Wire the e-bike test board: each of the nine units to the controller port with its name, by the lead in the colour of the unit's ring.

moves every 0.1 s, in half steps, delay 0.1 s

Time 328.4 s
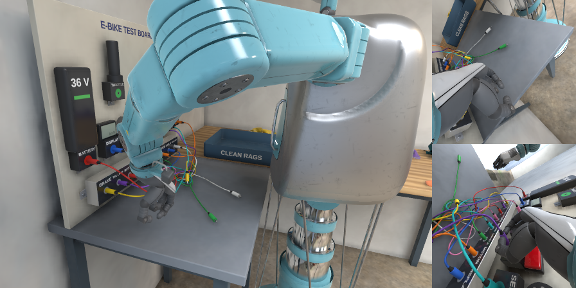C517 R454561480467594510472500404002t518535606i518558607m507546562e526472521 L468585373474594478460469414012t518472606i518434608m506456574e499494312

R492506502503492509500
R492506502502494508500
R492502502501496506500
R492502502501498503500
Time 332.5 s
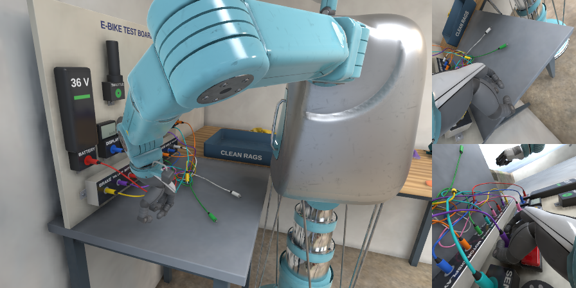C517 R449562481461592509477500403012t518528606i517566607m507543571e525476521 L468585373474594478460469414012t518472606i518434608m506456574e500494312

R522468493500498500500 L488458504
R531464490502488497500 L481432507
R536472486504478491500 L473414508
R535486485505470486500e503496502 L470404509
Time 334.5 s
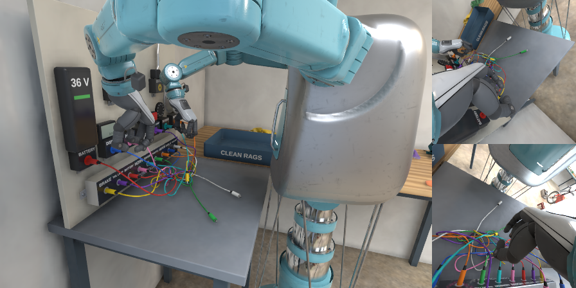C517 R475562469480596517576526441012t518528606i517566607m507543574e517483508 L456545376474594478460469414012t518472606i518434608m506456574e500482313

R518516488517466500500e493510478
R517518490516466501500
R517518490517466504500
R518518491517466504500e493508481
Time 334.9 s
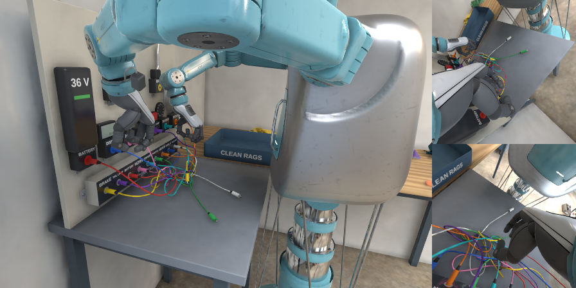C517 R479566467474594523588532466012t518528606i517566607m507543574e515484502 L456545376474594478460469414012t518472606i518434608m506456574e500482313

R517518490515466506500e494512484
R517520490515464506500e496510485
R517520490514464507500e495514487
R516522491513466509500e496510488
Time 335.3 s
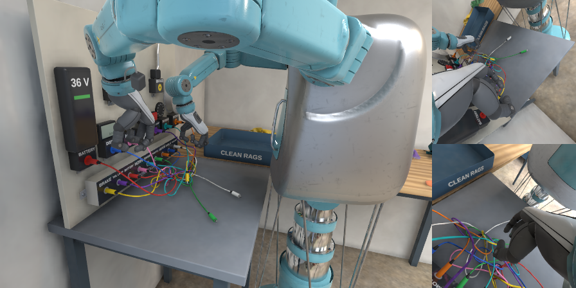C517 R482570465464590526592539494012t518528606i517566607m507543574e514487499 L456545376474594478460469414012t518472606i518434608m506456574e500482313

R514522490515466510500e498512489
R514522490514466512500e499518494
R513524492511466512500e498528499
R512526493511466512500e500528500
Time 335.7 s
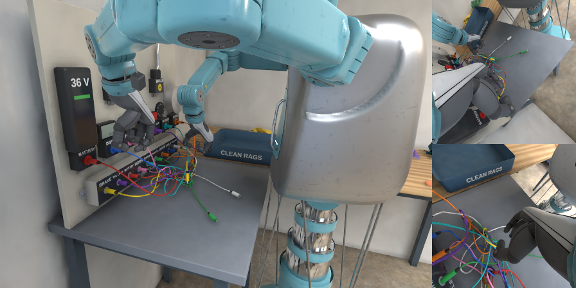C517 R484574463450584523587545521012t518528606i517566607m507543574e514491498 L456545376474594478460469414012t518472606i518434608m506456574e500482313

R513528492510466514500e502532501
R513526492507466514500e502530504
R512528493507466514500e504534508
R509530494506466516500e507542512
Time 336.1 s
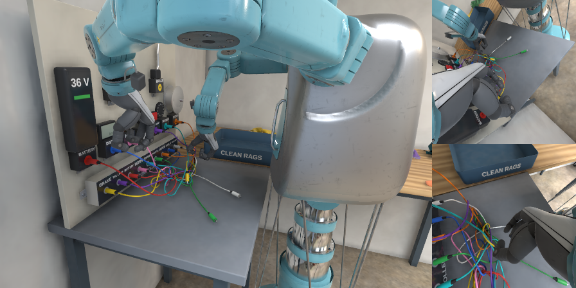C517 R486580461437577514573552545012t518528606i517566607m507543574e514498498 L456545376474594478460469414012t518472606i518434608m506456574e500482313

R509530494503466517500e512550518
R509530494503464517500e516556523
R506530495502466516500e519556525
R506528495500470514500e519546522
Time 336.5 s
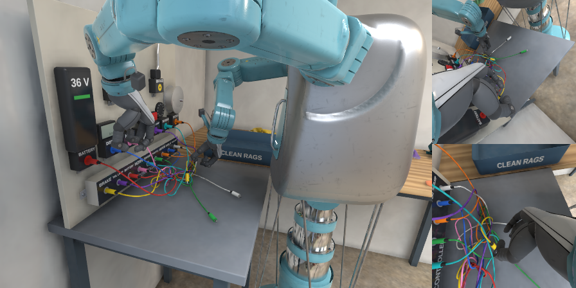C517 R488586459427568499553557563012t518528606i517566607m507543574e517509503 L456545376474594478460469414012t518472606i518434608m506456574e500482313

R502522497499476512500e513528516
R501514498500486507500
hold
R501500498
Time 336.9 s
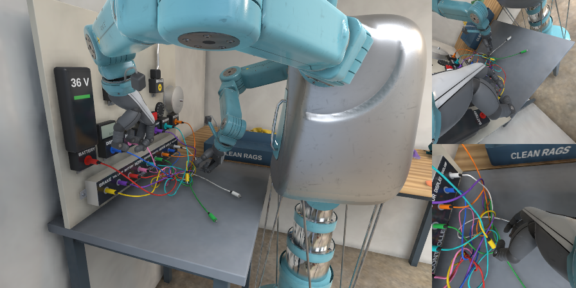C517 R488590458423563488539561569012t518528606i517566607m507543574e519513505 L456545376474594478460469414012t518472606i518434608m506456574e500482313

hold
R498500499
R487508501499500502500
R477516499
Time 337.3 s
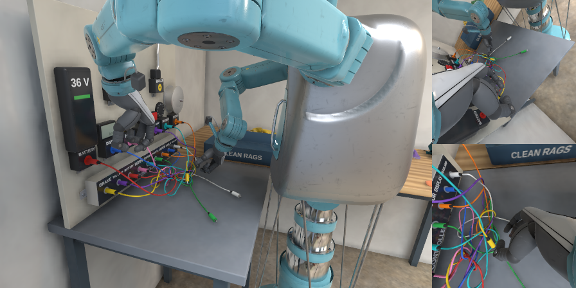C517 R488590458423563488539561569012t518528606i517566607m507543574e519513505 L456545376474594478460469414012t518472606i518434608m506456574e500482313

R468522498
R466524496
R471522500
R477518499
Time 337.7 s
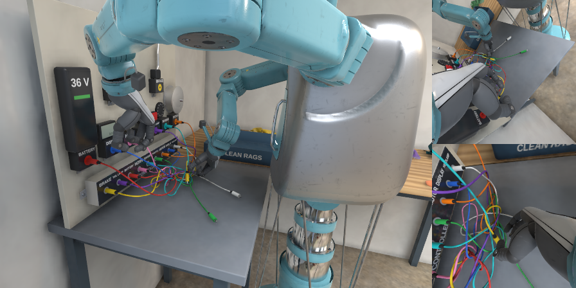C517 R481594457423562488539561569012t518528606i517566607m507543574e519515502 L456545376474594478460469414012t518472606i518434608m506456574e500482313

R481514499
R484512499
R490506500
R497502501
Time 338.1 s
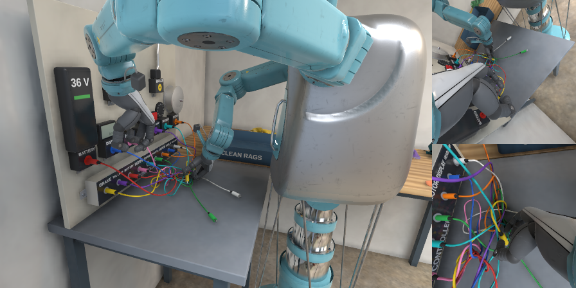C517 R477597457423562488539561569012t518528606i517566607m507543574e519517501 L456545376474594478460469414012t518472606i518434608m506456574e500482313

hold
Rt500503500i500498500
Rt500505500i500495500
hold
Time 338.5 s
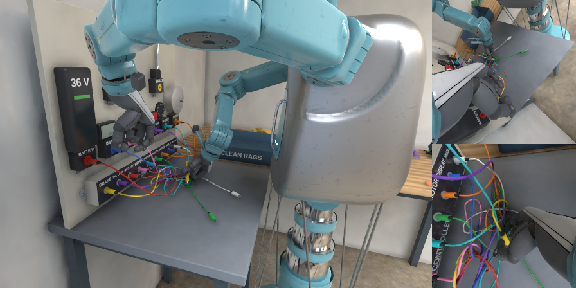C517 R477597457423562487539561569007t518531606i518563608m507543574e519517501 L456545376474594478460469414012t518472606i518434608m506456574e500482313

Ri501495500
Ri501495500
Rt500501500i501495500
Rt500502500i500495500
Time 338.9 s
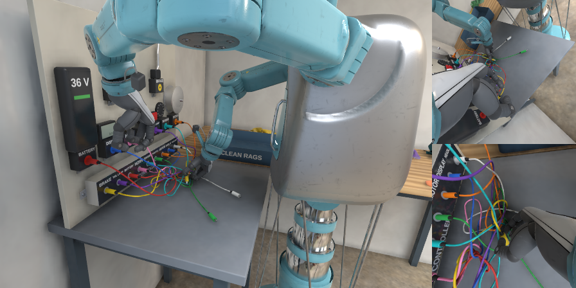C517 R477597457423562487539561569003t518533606i519559608m507543574e519517501 L456545376474594478460469414012t518472606i518434608m506456574e500482313

Rt500499500i500499500
Rt501509495i502491495m500500499
Rt502518489i504483488m500500497
Rt503524485i504478484
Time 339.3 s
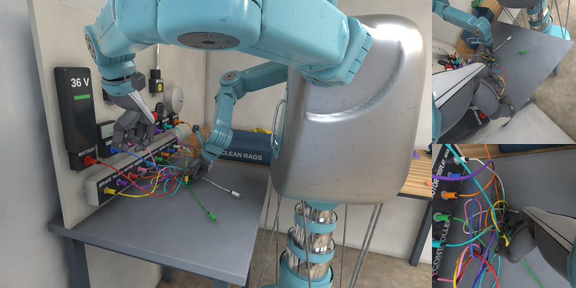C517 R477597457423562487539561569002t518534606i519557608m507543573e519517501 L456545376474594478460469414012t518472606i518434608m506456574e500482313

R506496499i504478484m500500497
R512490501t503524484m500500497
R516488501i505478483m500500497
R518488502m500500497
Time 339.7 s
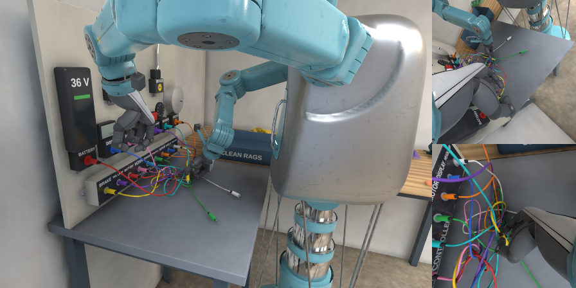C517 R479596457423562487538561569001t518534607i519557608m507543569e519516502 L456545376474594478460469414012t518472606i518434608m506456574e500482313

R522484500
R523482501t503525483m500500497
R516488501
Rm500500497
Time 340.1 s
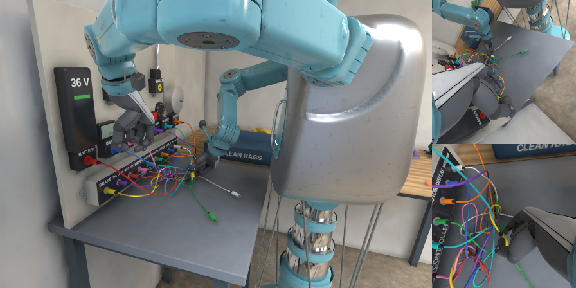C517 R483593457423562487538562569001t518534608i518557608m507543566e519514504 L456545376474594478460469414012t518472606i518434608m506456574e500482313

hold
R500500500
R503500499499502497500m500501499
R513500492501512488500
R523498484500520478500
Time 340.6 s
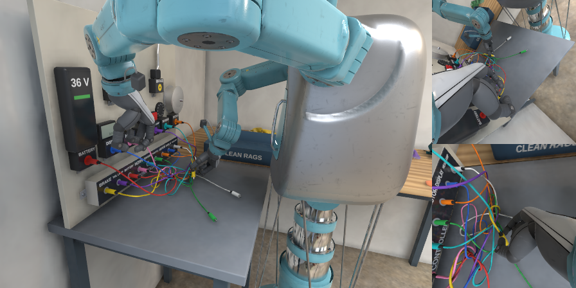C517 R484593457424564489541561568001t518534608i518557608m507544564e519515503 L456545376474594478460469414012t518472606i518434608m506456574e500482313

R528498480498524474500
R528500480496526473500
R526500484495528472500
R523500484494528474500
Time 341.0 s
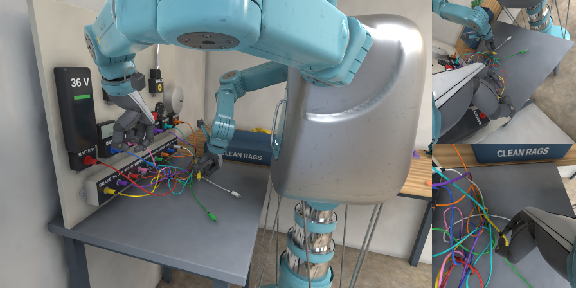C517 R490593454436577500563552558002t518534608i518557608m507544563e519517499 L456545376474594478460469414012t518472606i518434608m506456574e500482313

R522500486491526474500
R522502486488526475500
R518502488487528477500
R517502490486528478500
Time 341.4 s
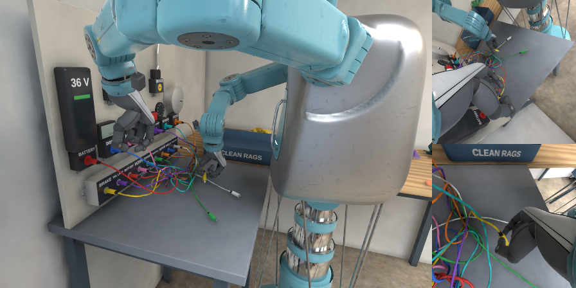C517 R496594451455589506584540537002t518534608i518557608m507544563e520520498 L456545376474594478460469414012t518472606i518434608m506456574e500482313

R514504490485528480500
R513504492482528480500
R512504493481528482500
R509504494480528484500
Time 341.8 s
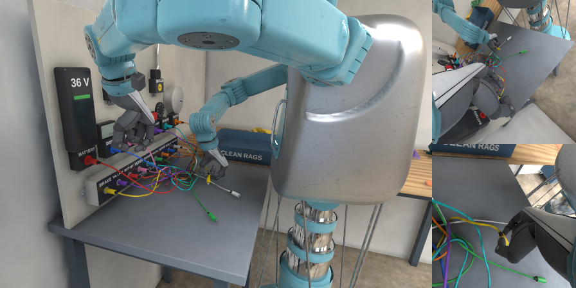C517 R500595449469595502594531514002t518534608i518557608m507544563e522523501 L456545376474594478460469414012t518472606i518434608m506456574e500482313

R505506496478528485500
R504506498479528488500
R503508499479528488500
R500508500476528489500
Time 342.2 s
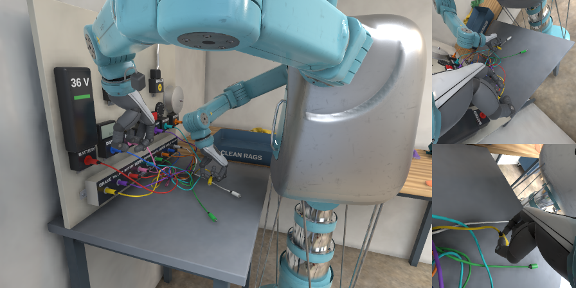C517 R501596448477597494597523492002t518534608i518557608m507544563e526527506 L456545376474594478460469414012t518472606i518434608m506456574e500482313

R500508500477528491500
R497508501476530493500
R497508501476530496500
R498508503476530496500
